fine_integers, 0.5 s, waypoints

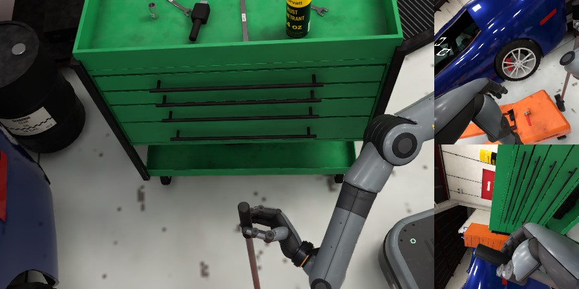R 701 -162 858, 88 -32 36, -22 -93 -30, 20, tips 15 21 124, 24 57 123, 6 58 123, -13 56 120. L 556 243 921, 0 0 -100, -100 0 0, 96, tips 17 13 122, 29 -106 123, 6 -107 125, -18 -107 121. Camera 753 206 1907, -3 -49 -87, -95 28 -12
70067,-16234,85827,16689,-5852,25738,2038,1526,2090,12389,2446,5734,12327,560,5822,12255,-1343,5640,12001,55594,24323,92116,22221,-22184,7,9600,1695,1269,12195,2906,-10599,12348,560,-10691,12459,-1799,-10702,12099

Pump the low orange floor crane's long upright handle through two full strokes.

71314,-9994,87370,16664,-4230,25174,530,2024,5778,11175,2348,4467,11773,560,5459,12106,-1353,5465,11943,55701,23993,92089,22194,-22220,-9,9600,1695,1268,12195,2906,-10599,12348,560,-10691,12459,-1799,-10702,12099
